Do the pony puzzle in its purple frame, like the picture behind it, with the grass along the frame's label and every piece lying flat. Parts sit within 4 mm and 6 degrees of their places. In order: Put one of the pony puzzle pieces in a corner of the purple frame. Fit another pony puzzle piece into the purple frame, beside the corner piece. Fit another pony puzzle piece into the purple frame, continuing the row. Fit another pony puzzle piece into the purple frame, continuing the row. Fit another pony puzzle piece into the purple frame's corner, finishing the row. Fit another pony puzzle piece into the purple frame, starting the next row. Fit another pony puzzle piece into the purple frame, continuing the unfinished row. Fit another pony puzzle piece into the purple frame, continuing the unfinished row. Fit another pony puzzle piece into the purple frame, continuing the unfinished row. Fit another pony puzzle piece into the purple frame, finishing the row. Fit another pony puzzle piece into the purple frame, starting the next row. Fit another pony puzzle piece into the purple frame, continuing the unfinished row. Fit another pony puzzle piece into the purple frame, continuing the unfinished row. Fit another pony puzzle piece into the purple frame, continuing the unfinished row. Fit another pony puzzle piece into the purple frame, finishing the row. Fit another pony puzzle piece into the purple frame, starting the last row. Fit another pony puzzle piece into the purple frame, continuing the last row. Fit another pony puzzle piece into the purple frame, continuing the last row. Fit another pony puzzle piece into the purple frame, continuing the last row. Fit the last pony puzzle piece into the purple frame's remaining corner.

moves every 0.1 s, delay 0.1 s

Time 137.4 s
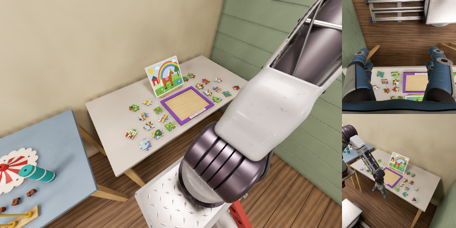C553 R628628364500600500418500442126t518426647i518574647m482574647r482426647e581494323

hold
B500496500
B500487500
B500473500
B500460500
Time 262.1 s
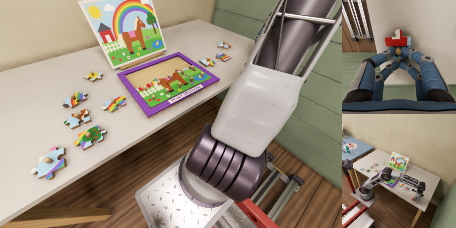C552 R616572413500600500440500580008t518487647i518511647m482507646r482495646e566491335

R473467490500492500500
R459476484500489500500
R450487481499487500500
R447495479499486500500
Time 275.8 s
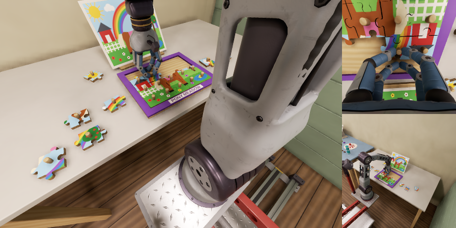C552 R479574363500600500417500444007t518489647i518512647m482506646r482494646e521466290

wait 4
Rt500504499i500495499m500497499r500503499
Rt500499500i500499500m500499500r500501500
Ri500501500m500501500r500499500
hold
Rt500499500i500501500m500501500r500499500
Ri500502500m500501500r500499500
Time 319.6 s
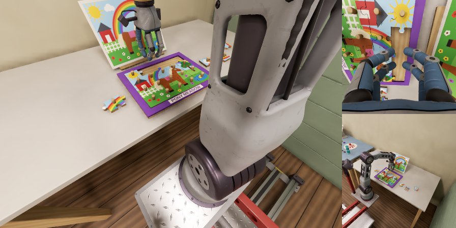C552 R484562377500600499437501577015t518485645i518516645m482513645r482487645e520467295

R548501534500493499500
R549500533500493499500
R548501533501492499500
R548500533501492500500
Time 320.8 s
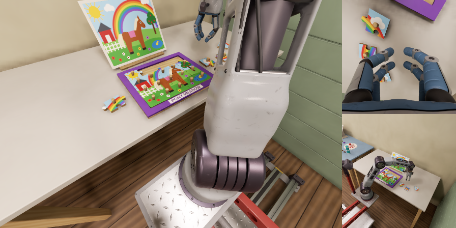C552 R544562418500600499415500552020t518482647i518518647m482518646r482482647e533477325

R548500533501493500500
R547501532501494500500
R544502530500495499500
R539503527500496499500
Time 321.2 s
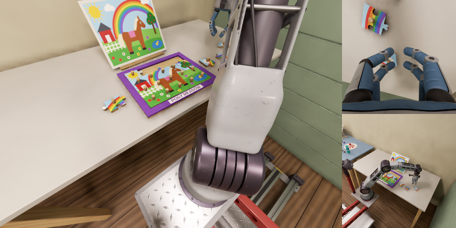C552 R564562431500600500410500544020t518482647i518518647m482518646r482482647e542486338

R533506523501497500500
R525510516501498500500
R515513510
R507512505
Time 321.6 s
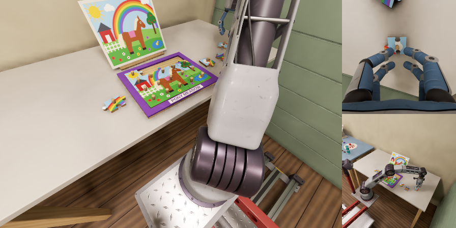C552 R576565439500600500409500541020t518482647i518518647m482518646r482482647e549496348

R502506502
hold
R500500500
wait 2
R500506500
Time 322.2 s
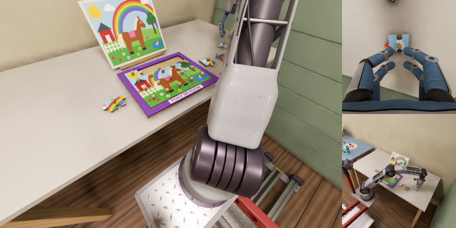C552 R578568440500600500409500541020t518482647i518518647m482518646r482482647e550498350

R500513500
R500517500
R500516500t500502500i500498500m500499500r500502500
R500514500t500505500i500495500m500495500r500505500
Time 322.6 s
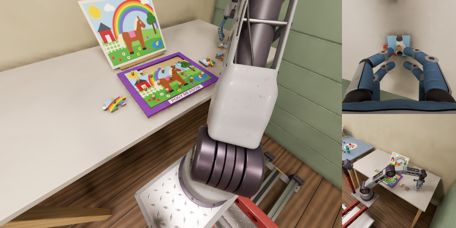C552 R578573440500600500409500541020t518482647i518518647m482518646r482482647e550498350

R500511500t500505500
R500506500t500505500i500495500m500495500r500505500
Rt500505500i500495500m500495500r500505500
Rt500501500i500495500m500495500r500505500
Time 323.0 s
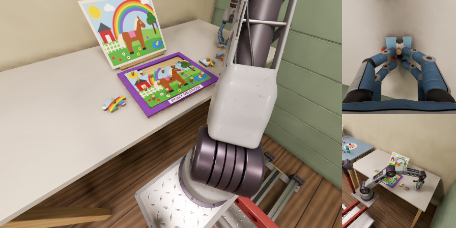C552 R578576440500600500409500541010t518487647i518513647m482513647r482488647e551499351

Ri500500499m500495500r500505500
Ri500500499m500495500r500505500
Rm500495500r500505500
Rt500504499i500495499m500497499r500503499
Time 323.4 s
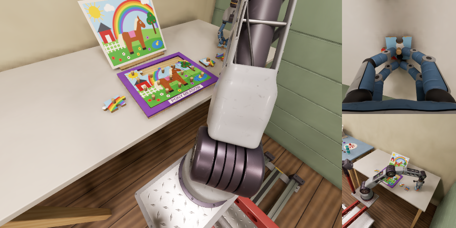C552 R578576440500600500409500541010t518487647i518513647m482508647r482493647e551499351

Rt500507497i500489496m500493496r500507496
hold
Rt500507497i500489496m500493496r500508496
Rm500493497
R500499500i500490497r500507497
R500492500
R499483499
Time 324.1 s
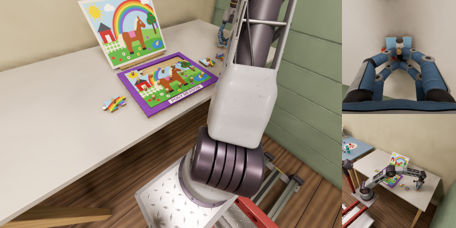C552 R578576440500600500409500541007t518489647i518512647m482506646r482494646e551499351

R495472497500501500500
R488465493500502500500
R475469483500504500500
R463478474499505500500
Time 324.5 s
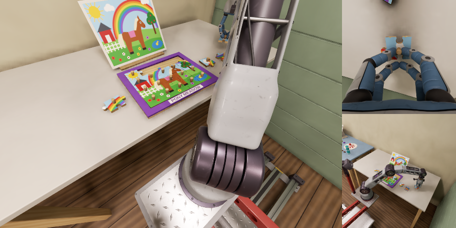C552 R575566439500600501409500542007t518489647i518512647m482506646r482494646e549496348

R456489470499506500500
R454496469500507500500
R453500468500508500500
R452499467500508500500
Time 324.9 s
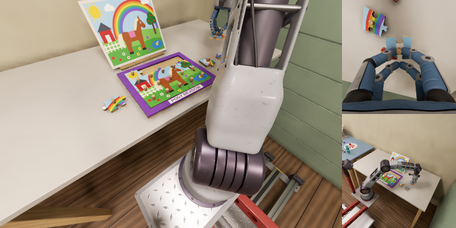C552 R561561429500600500412500548007t518489647i518512647m482506646r482494646e540484335

R453500468499508501500
R453499468500508501500
R453500468499508501500
R453499467500509500500
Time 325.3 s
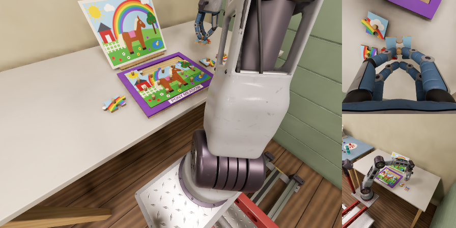C552 R539561414500600500419500559007t518489647i518512647m482506646r482494646e532475322

R453501468500509500500
R453500468500509501500
R453500468499508501500
R453499468499508501500
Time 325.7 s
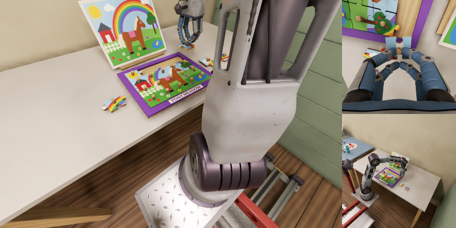C552 R519561401501600501428500569007t518489647i518512647m482506646r482494646e526470310

R453500468499508500500
R453500468500507500500
R453500468500506501500
R454500469500506501500
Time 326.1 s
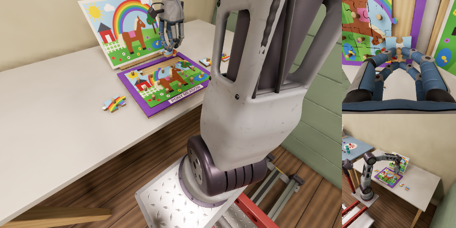C552 R500561388501600500436501577007t518489647i518512647m482506646r482494646e522468301

R458504472499505501500
R464507475499504501500
R475515483
R484519490500501501500
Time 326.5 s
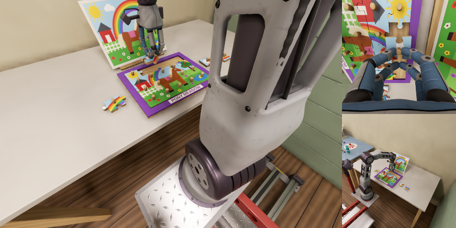C552 R482562376501600500442500581007t518489647i518512647m482506646r482494646e520467295

R493519496
R498514498
R500508500
R500503500t500506498i500489496
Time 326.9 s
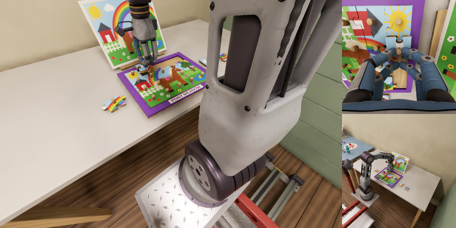C552 R478569373500600500442500582007t518489647i518512647m482506646r482494646e518467297

hold
hold
hold
R500501500501501500500
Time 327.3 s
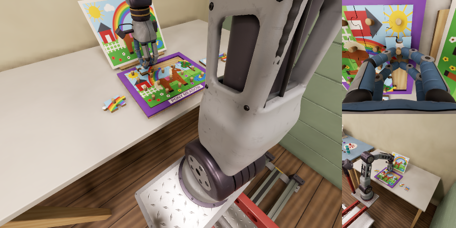C552 R478570373500600500442500582007t518488647i518511647m482506646r482494646e518467297

R501502501
R501502500502501501500
R501502500
R500501500501501501500
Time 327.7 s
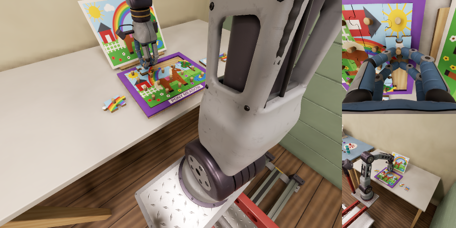C552 R478571373499600501443498582007t518488647i518511647m482506646r482494646e518467296

hold
R500501500
R500502500
R500503500
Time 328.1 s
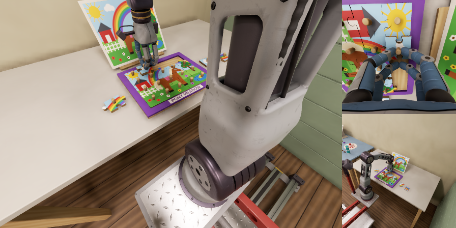C552 R478571373499600502444497583007t518488647i518511647m482506646r482494646e518467296

R500503500
R500503500
R500504500
R500505500500499500500
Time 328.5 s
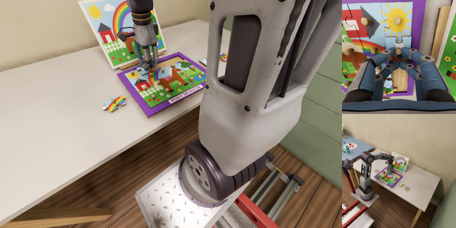C552 R478572373499600502444497583007t518488647i518511647m482506646r482494646e518467296

R500504500
R500503500
hold
hold
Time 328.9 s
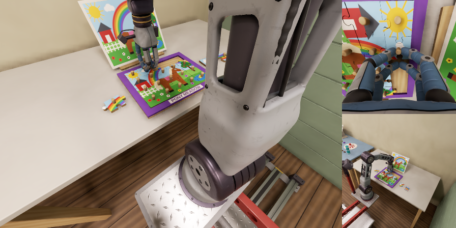C552 R478574373499600502443497582007t518488647i518511647m482506646r482494646e518468297

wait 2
Rt500503499i500495498m500497499r500504499
Rt500499500i500499500m500499500r500501500
Ri500501500m500501500r500499500
Rt500499500
Rt500499500i500501500m500501500r500499500
Rt500498500i500501500m500501500r500499500
Rt500494500i500505500m500505500r500495500
Rt500491500i500508499m500509500r500490500
Rt500491500i500508499
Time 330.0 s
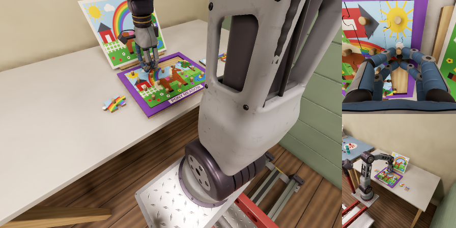C552 R478574373498600502443497582012t518486647i518514647m482509646r482492646e518468297

Ri500503499r500493500
Rt500496500i500499500m500503500
hold
Rt500499500
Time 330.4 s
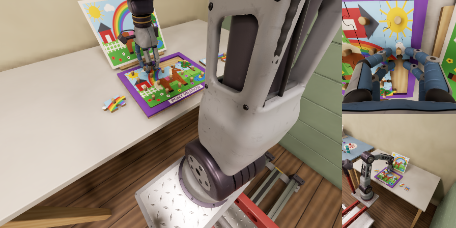C552 R478574373499600502443497582026t518478646i518519646m482517646r482482646e518468297

hold
Rt500501501
Rt500502501
hold
Rt500502500
Rt500502500
Rt500502500
R500497500t500502500
R500488500t500502500
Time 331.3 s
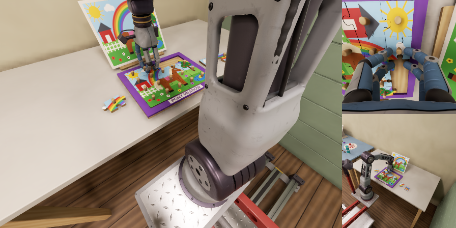C552 R478574373499600502443497582022t518480647i518518646m482518646r482482646e518468297

R497481494500499500500
R492478483t500501500
R485482470500498500500
R479489459500496499500
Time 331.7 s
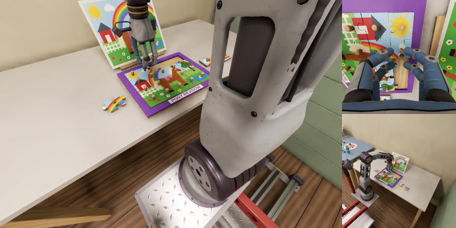C552 R476566369499600502443497582020t518482647i518518646m482518646r482482646e519467293

R475496452499495499500
R474499450498494499500
R476500451498495500500
R477501455499495500500
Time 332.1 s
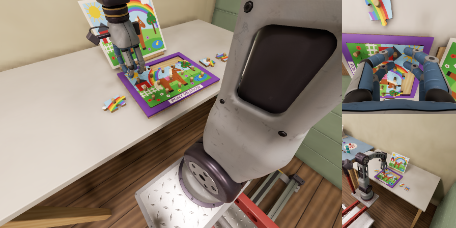C552 R466565349500600501437499577020t518482647i518518646m482518646r482482646e523465283

R480501460499496500500
R482502465499497500500
R486504473
R491508482499499500500
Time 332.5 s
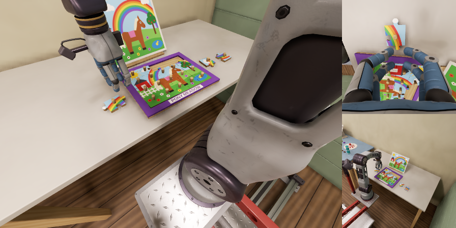C552 R458565333500600501433499574020t518482647i518518646m482518646r482482646e525465279

R495508490
hold
hold
hold
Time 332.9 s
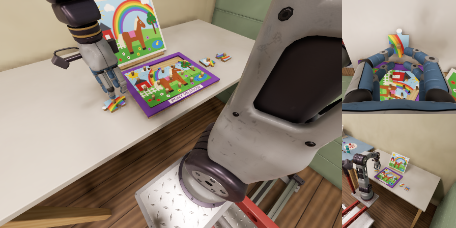C552 R456567330501600500432500574020t518482647i518518646m482518646r482482646e525465279

hold
hold
R500507500
R500513500
R500517500
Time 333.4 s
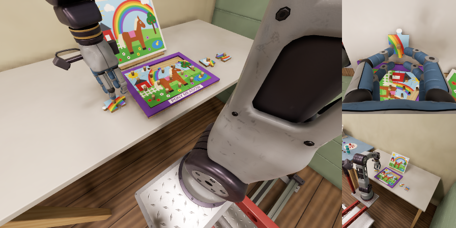C552 R456569330500600500432500574020t518482647i518518646m482518646r482482646e524465279

R500516500t500502500i500499500m500499500r500501500
R500514500t500506500i500495500m500496500r500504500
R500511500
R500506500t500506500i500495500m500496500r500504500
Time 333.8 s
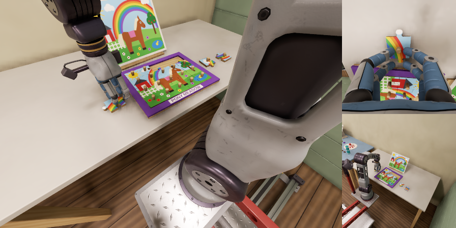C552 R456575330500600500432500574015t518485647i518516647m482516646r482484646e522465281

Rt500506500i500495500m500496500r500504500
R500500500t500503500i500499500m500496500r500504500
Rt500500499m500496500r500504500
Ri500500499m500496500r500505500
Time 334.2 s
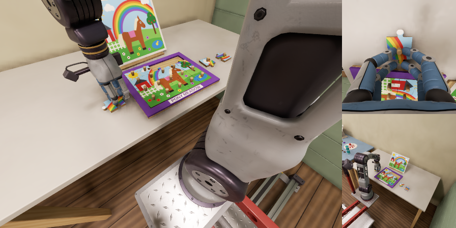C552 R456576330500600500432500574009t518489648i518514647m482511646r482488646e521465281

Rm500496500r500505500
Rm500496500r500505500
Rm500496500r500504500
Rt500502499i500496499m500498499r500503499
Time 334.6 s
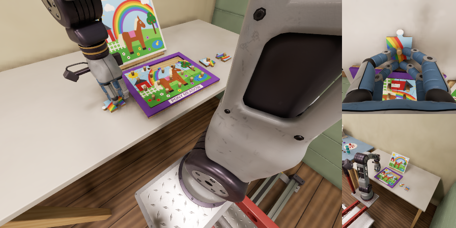C552 R456576330500600500432500574011t518488647i518514647m482508647r482493647e521465281

Rt500506498i500491497m500493496r500507496
hold
R500499500t500506498m500493497r500507496
R500492500r500507497
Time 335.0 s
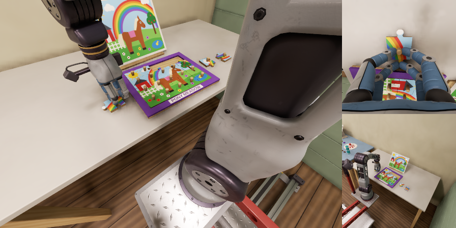C552 R456576330500600500432500574008t518489646i518513646m482506646r482494646e521465281

R501484501
R504474506500501500500
R509469514499502500500
R517473527500502500500
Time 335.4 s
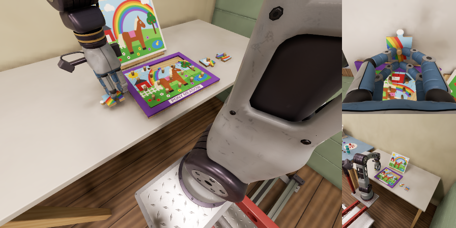C552 R457569331500600500433500574008t518489646i518513646m482507646r482494646e524465280

R525483539500503500500
R529492545500504500500
R530498547500504500500
R530500547500504499500
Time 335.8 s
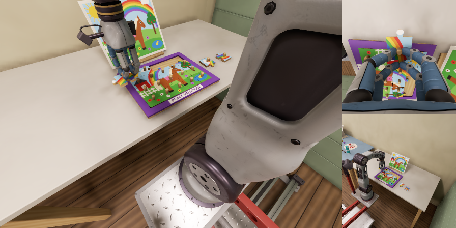C552 R467562347499600500436500577008t518489646i518513646m482507646r482494646e525465280

R531501548500504499500
R530501547501503499500
R529501546501503499500
R527502542501503499500
